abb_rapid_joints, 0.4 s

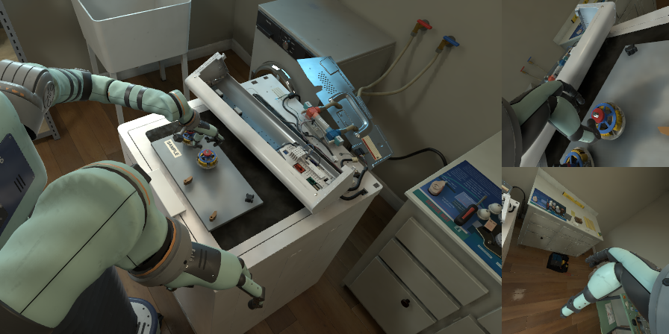R joints 119 67 -80 100 -117 100 -152, 468 -160 529, 0 0 -100, 100 0 0, 81, tips 13 -10 103, 18 89 104, 3 90 105. L joints -11 53 3 115 54 -78 59, 369 453 93, 0 0 -100, -94 -33 0, 21, tips 13 -16 91, 14 -63 91, 6 -37 62. Torso joints 434. Base. Camera 479 -320 969, 3 63 -77, 99 9 11
T_ROB_R: MoveAbsJ [119.0,67.3,-80.2,99.5,-117.4,100.2,-151.9], vmax, fine, tool0;
T_ROB_R: g_MoveTo 80.6;
T_ROB_R: Set_thumb [12.6,-10.3,103.3];
T_ROB_R: Set_index [17.8,89.0,104.3];
T_ROB_R: Set_middle [3.4,89.6,105.3];
T_ROB_L: MoveAbsJ [-10.8,52.9,3.1,114.5,54.0,-78.2,59.2], vmax, fine, tool0;
T_ROB_L: g_MoveTo 20.9;
T_ROB_L: Set_thumb [13.2,-16.1,90.8];
T_ROB_L: Set_index [13.6,-62.6,91.2];
T_ROB_L: Set_middle [5.5,-36.7,62.2];
Set_torso [433.7];
Set_base [0.0,0.0,0.0];

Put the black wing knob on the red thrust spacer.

T_ROB_L: MoveAbsJ [-10.6,53.4,3.5,114.9,55.0,-79.0,59.7], vmax, fine, tool0;
T_ROB_L: g_MoveTo 21.2;
T_ROB_L: Set_thumb [13.4,-15.8,90.8];
T_ROB_L: Set_index [13.5,-62.7,91.1];
T_ROB_L: Set_middle [5.5,-36.7,62.7];
Set_base [0.0,0.1,0.0];
